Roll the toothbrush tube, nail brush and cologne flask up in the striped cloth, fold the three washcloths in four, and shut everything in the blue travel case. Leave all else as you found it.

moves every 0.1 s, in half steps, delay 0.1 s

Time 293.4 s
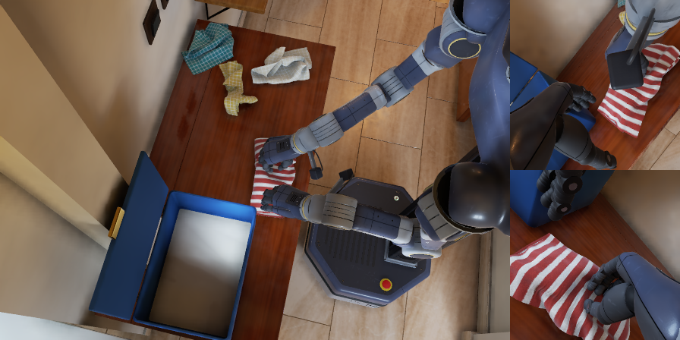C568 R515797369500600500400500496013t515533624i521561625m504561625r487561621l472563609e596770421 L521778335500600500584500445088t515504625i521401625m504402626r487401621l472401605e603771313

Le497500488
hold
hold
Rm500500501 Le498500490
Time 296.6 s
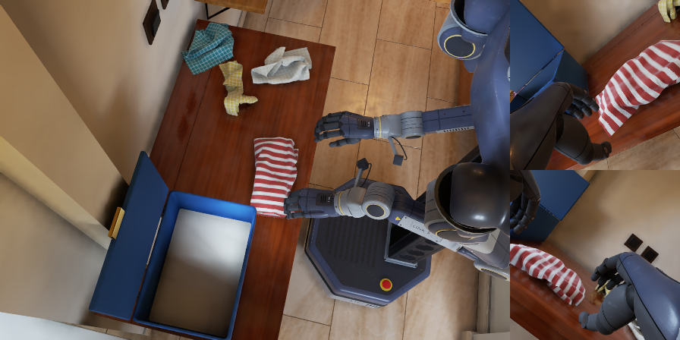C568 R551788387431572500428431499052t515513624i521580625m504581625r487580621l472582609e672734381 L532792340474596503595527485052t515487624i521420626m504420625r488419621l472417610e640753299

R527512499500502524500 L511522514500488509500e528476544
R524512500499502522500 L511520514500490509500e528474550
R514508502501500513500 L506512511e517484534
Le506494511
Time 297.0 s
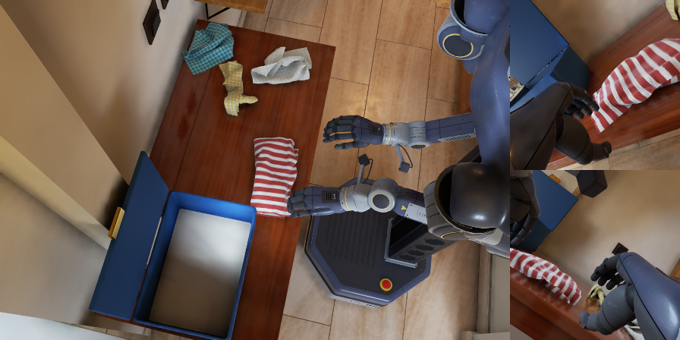C568 R556790387419559501441419501052t515513624i521580625m504581625r487580621l472582609e670733377 L534797343467594501594533494052t515487624i521420626m504420625r488419621l472417610e647748308

L500500500502500501500
hold
hold
hold
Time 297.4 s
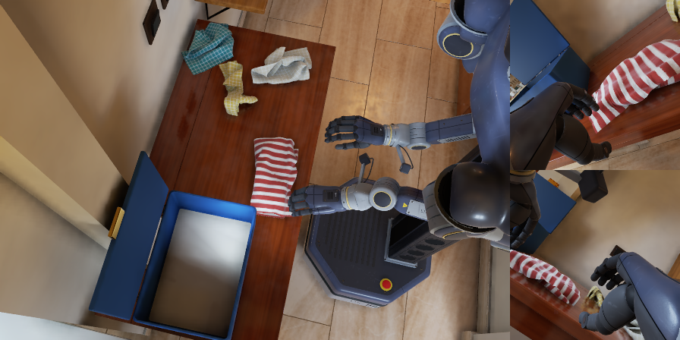C568 R557790387418557501443418501052t515513624i521580625m504581625r487580621l472582609e670734377 L534797344466594502594534495052t515487624i521420626m504420625r488419621l472417610e648747310

hold
L497500501
hold
hold
hold
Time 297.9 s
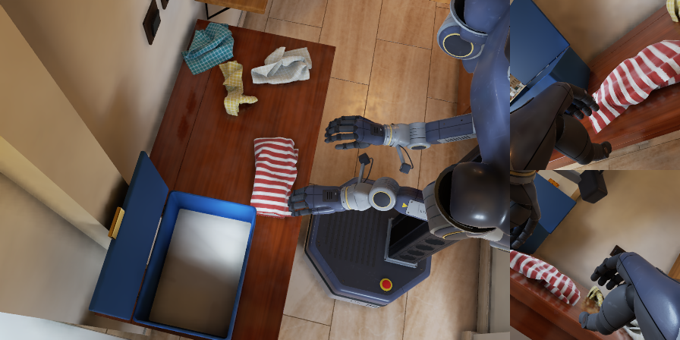C568 R557790387418557501443418501052t515513624i521580625m504581625r487580621l472582609e670734378 L534797344466594502594534495052t515487624i521420626m504420625r488419621l472417610e647747310

R499500502e508506517
Re517512545
Re520516562
R500500500e519516566
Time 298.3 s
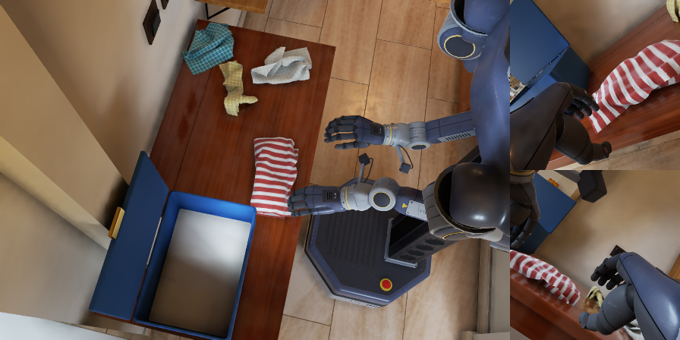C568 R556790387418557501443418501052t515513624i521580625m504581625r487580621l472582609e672735382 L534797344466594502594534495052t515487624i521420626m504420625r488419621l472417610e647747310

Re512518565
Re508516565
Re504516563
Re500518564
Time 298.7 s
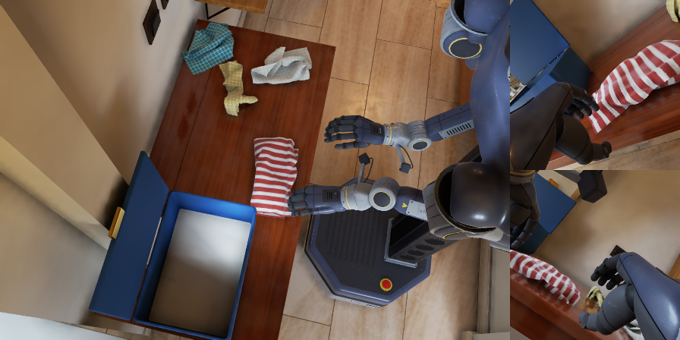C568 R557790387418557501443418501052t515513624i521580625m504581625r487580621l472582609e675739397 L534797344466594502594534495052t515487624i521420626m504420625r488419621l472417610e647747310

Re495518564
R498498499e491516564
R494500495499502502500t500502500i500499500r500496500l500497500e486518540 L498494490499502497500
R485502484499506502500t501509500i500495500m500498500e485518500 L495486478498506495500
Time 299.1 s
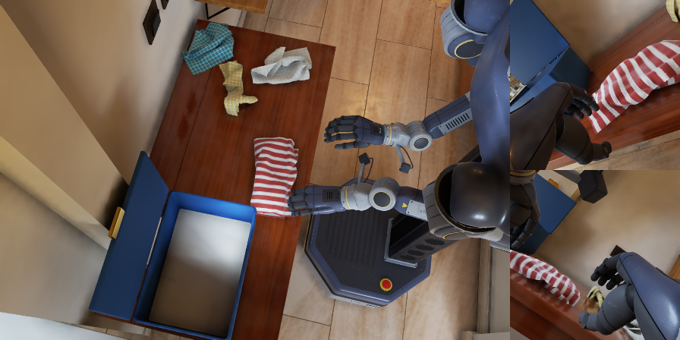C568 R556790387418557501443418501052t515513624i521580625m504581625r487580621l472582609e674743412 L534797344466594502594534495052t515487624i521420626m504420625r488419621l472417610e647747310

R478502477501508503500t500503500i500497500m500497500r500497500l500497500e486518474 L494478469500510496500
R477502474501506503500t501508499i500496499 L494476464500512496500
R477504474501506503500t501517497i500490499m500494499 L493476466498512495500
R475506473501508503500t500498500i500500501m500498500 L494474469498512495500
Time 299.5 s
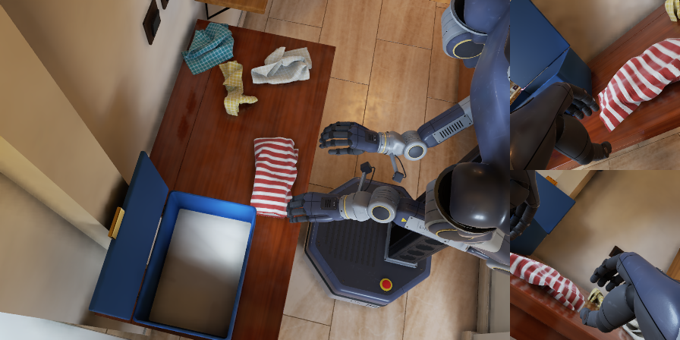C568 R552791382417555505445417503041t515521624i521576625m504578625r487577621l472579609e670747409 L533792337470595504594530487052t515487624i521420626m504420625r488419621l472417610e644749299

R472508474499508502500i500502501 L494474471501510494500
R473508472499508502500i500505500 L493476468501510494500
R473506472500508504500 L494480471498512495500
R472506474500508504500 L496484476496516494500
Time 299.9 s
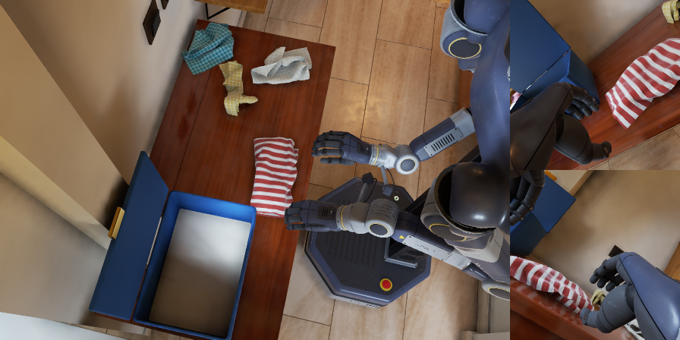C568 R546792376416554511447416507043t515518624i521576625m504576625r487577621l472579609e665752401 L532787330474596506594526478052t515487624i521420626m504420625r488419621l472417610e639750287

R475508473501506503500 L496486480496518494500
R475508473501506503500 L495488482498520495500
R472508474500508504500 L495490482498520495500
R472508474500508504500 L495488482498520495500
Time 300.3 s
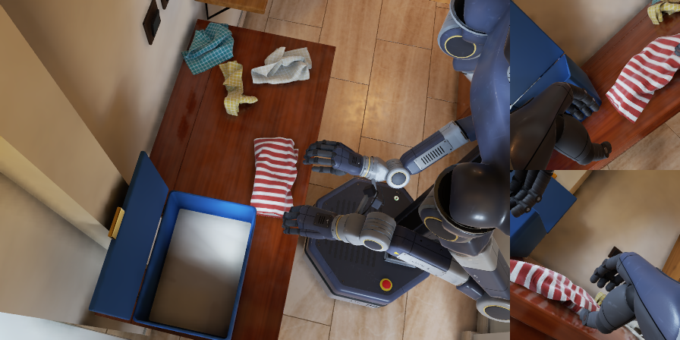C568 R540794370416551516450414509044t515517624i521576625m504576625r487577621l472579609e658756394 L531784325480598507591522464052t515487624i521420626m504420625r488419621l472417610e634749277

R475508482501506503500 L495488482496518494500
R478510495 L496488480496518494500
R480512504 L495488482499520493500
R481512507 L495488482499520493500
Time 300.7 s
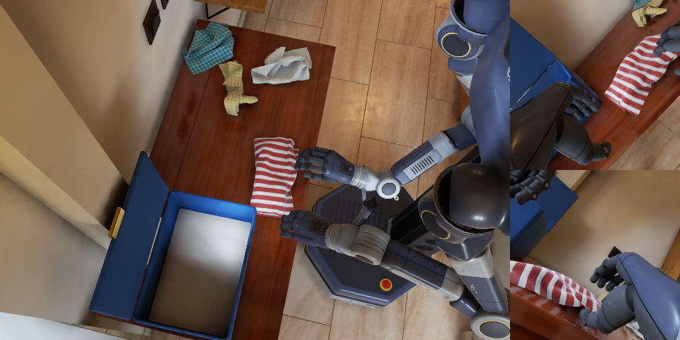C568 R534796367415549520452413511044t515517624i521576625m504576625r487577621l472579609e651759389 L530782321485599507585516450052t515487624i521420626m504420625r488419621l472417610e627748268

R487510505 L497492488497514497500
R494504504 L498496495498506499500
hold
hold
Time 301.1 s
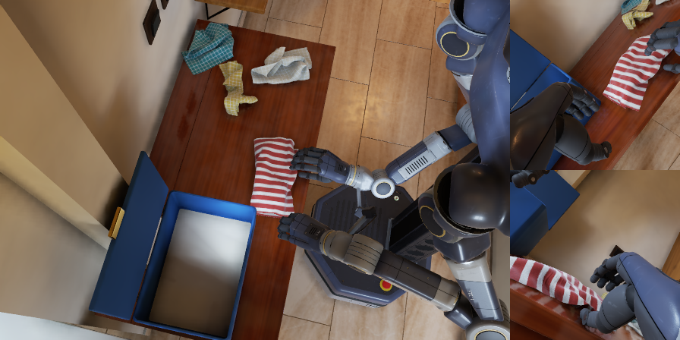C568 R531798368415550520452413511043t515518624i521576625m504576625r487577621l472579609e648760389 L529780318489599507581514443052t515487624i521420626m504420625r488419621l472417610e622746262

hold
hold
L503498503
hold
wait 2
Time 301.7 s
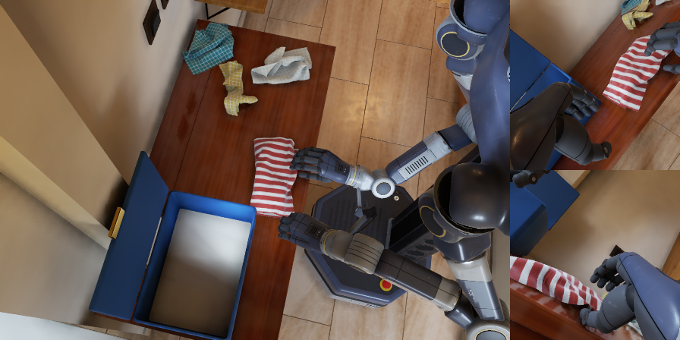C568 R531798368415550519452413511043t515518624i521576625m504576625r487577621l472579609e648760389 L529780319489599507581514443052t515487624i521420626m504420625r488419621l472417610e622746262

R497500501499500497500
R494500504498500495500t499498501
R491500505497500492500
R489500506498500490500e501500498
R489500506498500490500t500497500e498502504
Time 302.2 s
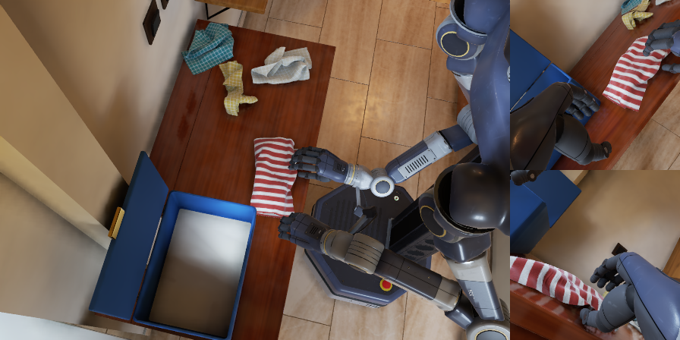C568 R530798368417553519448415512043t515518625i521576625m504576625r487577621l472579609e648760388 L529780319489599507581514443052t515487624i521420626m504420625r488419621l472417610e622746262

R489500506497500492500e497502501
R489502506497500492500e498502499
R489502506
R489502506501500498500t500496500
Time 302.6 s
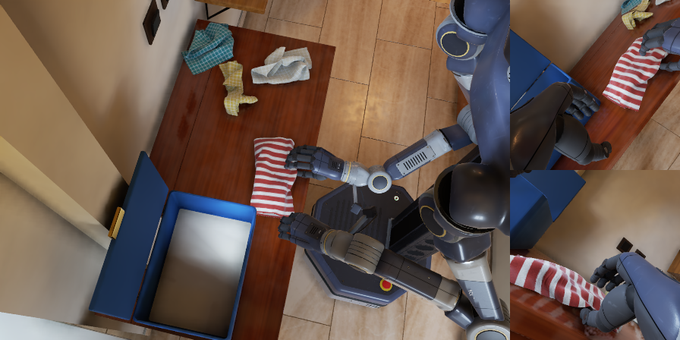C568 R528798369421559518442420514042t515519624i521576625m504576625r487577621l472579609e648760388 L529780319489599507581514443052t515487624i521420626m504420625r488419621l472417610e622746262

R489500506
R489500504t500495500e490506507
R489502504e488510512
R489502504
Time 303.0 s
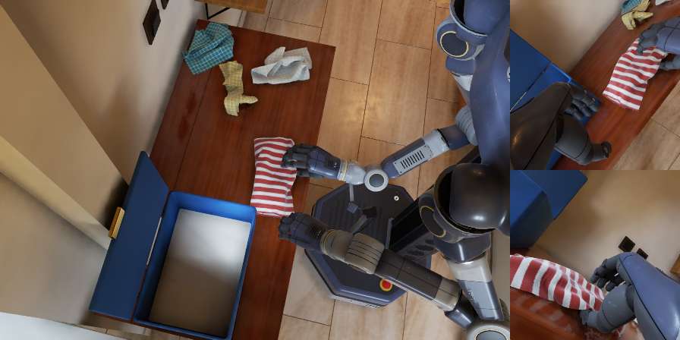C568 R525798370422560518441420513043t515518624i521576625m504576625r487577621l472579609e647761388 L529780319489599507581514443052t515487624i521420626m504420625r488419621l472417610e622746262

R489502504
R489500504
R490496502t500495500
R492492503t500495501
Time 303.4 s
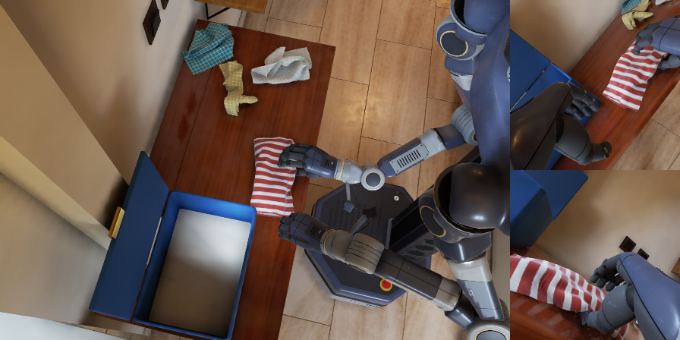C568 R523798370422560518441420513043t515518624i521576625m504576625r487577621l472579609e645762389 L529780319489599507581514443052t515487624i521420626m504420625r488419621l472417610e622746262

R494490504
R495490502e496504505
R496490500t500503500e495504506
R495490502t500504499
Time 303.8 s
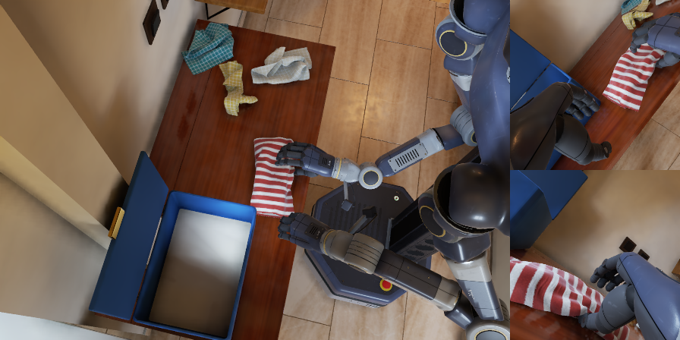C568 R521796370422560518441420513049t515513625i521576625m504576625r487577621l472579609e644762389 L529780319489599507581514443052t515487624i521420626m504420625r488419621l472417610e622746262

R495490502
R495490502
R495490502t500501500
R497490503
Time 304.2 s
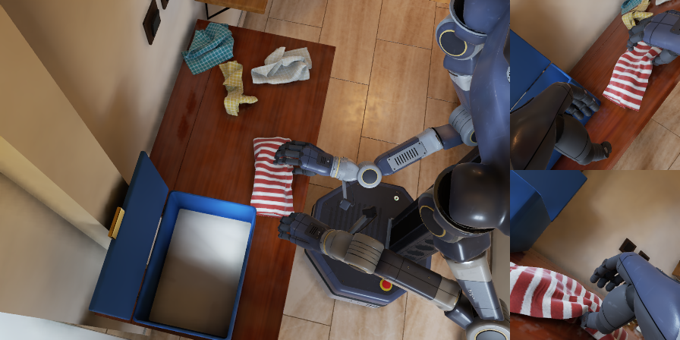C568 R520794370422560518441420513045t515516624i521576625m504576625r487577621l472579609e644762389 L529780319489599507581514443052t515487624i521420626m504420625r488419621l472417610e622746262

R499494502
hold
hold
hold
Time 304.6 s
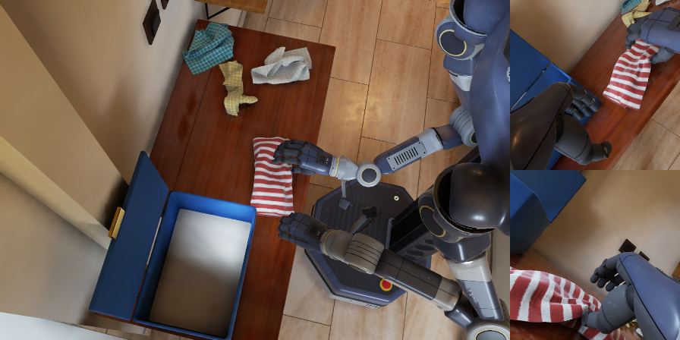C568 R519793370422560518442420513044t515517624i521576625m504576625r487577621l472579609e644762388 L529780319489599507581514443052t515487624i521420626m504420625r488419621l472417610e622746262

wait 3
R503500503
Re493512525
Re486520544
Re481520546
Re479518546
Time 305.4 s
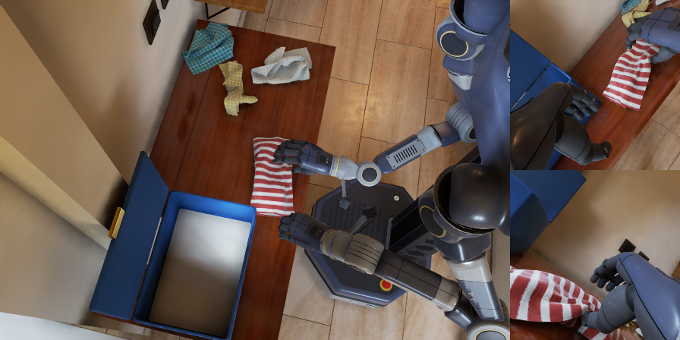C568 R519793371422560518442420513044t515517624i521576625m504576625r487577621l472579609e642764393 L529780319489599507581514443052t515487624i521420626m504420625r488419621l472417610e622746262

R500498500t500501500m500499500r500499500l500499500e478518545
R500500500499500497500t500505500i500496500m500495500r500495500l500495500e484512530
R502500501498500495500l500495500
R501500503498500495500i500496500m500495500r500495500l500495500
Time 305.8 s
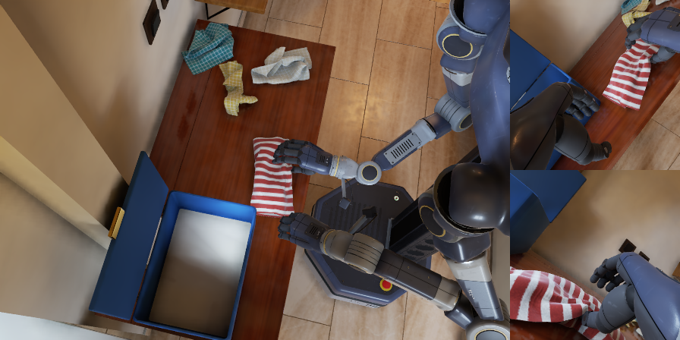C568 R519793371422561517441420513042t515518624i521575625m504575625r487576621l472577609e638768402 L529780319489599507581514443052t515487624i521420626m504420625r488419621l472417610e622746262

R502502501499500493500t500504500i500496500m500495500r500495500l500495500
R502502501499500493500t500504500i500496500m500495500r500495500l500495500
R502502501499500493500t500504500i500496500m500495500r500495500l500495500
R501500503499500493500t500504500i500496500m500495500r500495500l501495500
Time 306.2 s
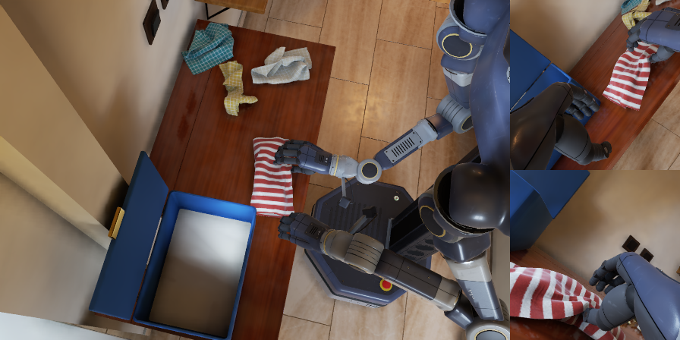C568 R520794370426565517437424514031t515523624i521570625m504568625r487569621l472571609e639767401 L529780319489599507581514443052t515487624i521420626m504420625r488419621l472417610e622746262

R501500503498500495500t500504500i500496500m500495500r500495500l501495500
R501502503498500495500t500504500i500496500m500495500r500495500l500495500
R502502501499500493500t500505500i500496500m500495500r500495500l500495500
R502502501497500492500t500505500i500496500m500495500r500495500l500495500
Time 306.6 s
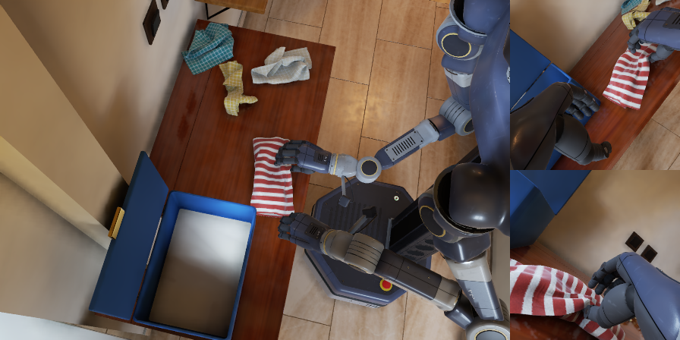C568 R520794371429569516433427515021t515527624i521565625m504562625r487563622l473564609e641766398 L529780319489599507581514443052t515487624i521420626m504420625r488419621l472417610e622746262

R500502500497500492500t500505500i500496500m500495500r500495500l500495500
R500502500499500493500t500505500i500496500m500495500r500495500l500495500
R501500503499500493500t500505500i500496500m500495500r500495500l500495500
R502502501498500495500t500505500i500496500m500495500r500495500l500495500
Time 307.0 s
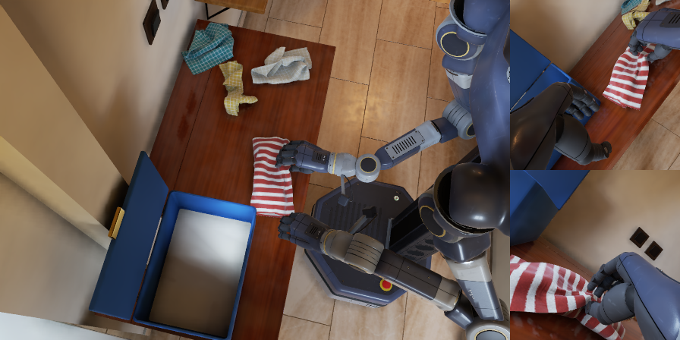C568 R520795370433573515429432516010t515532625i521560625m504556625r487556622l472558609e642765395 L529780319489599507581514443052t515487624i521420626m504420625r488419621l472417610e622746262

R502502501498500495500t500506500i500495500m500495500r500495500l500495500
R502502501498500495500t500506500i500495500m500495500r500495500l500495500
Rt500506500i500495500m500495500r500495500l500495500
Rt500507500i500495500
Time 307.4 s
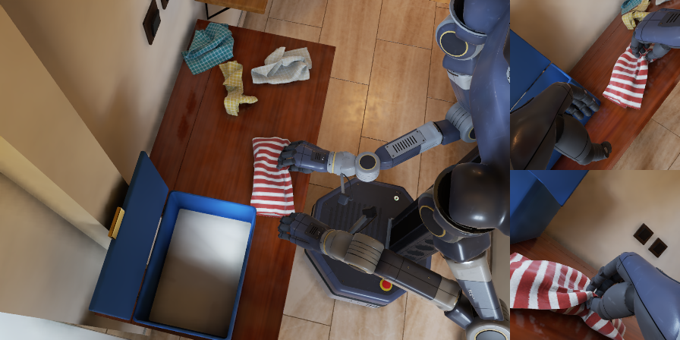C568 R520796370437576514426435517000t515538625i521555625m504550626r487550622l472552609e643764392 L529780319489599507581514443052t515487624i521420626m504420625r488419621l472417610e622746262

Rt500507499i500494499
Ri500493499
Rt501516494i499491497m500494497
Rt502528488i498486494m501491495
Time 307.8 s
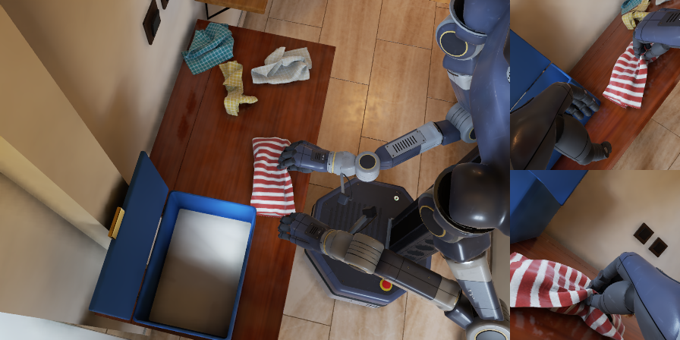C568 R520796370437576514426435517000t515539626i522553626m504549627r487547622l472549609e643764392 L529780319489599507581514443052t515487624i521420626m504420625r488419621l472417610e622746262

Rt504536482i498482491m501489493
hold
Rt504535483i499481491
hold
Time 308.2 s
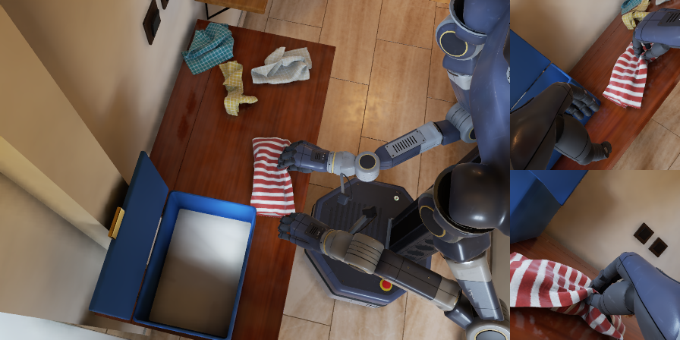C568 R520796370437576514426435517000t517541625i520553626m508550627r487547622l472549609e643764392 L529780319489599507581514443052t515487624i521420626m504420625r488419621l472417610e622746262

hold
Rm497488493e493506516
Re483516536
Re479520546
Re475518546
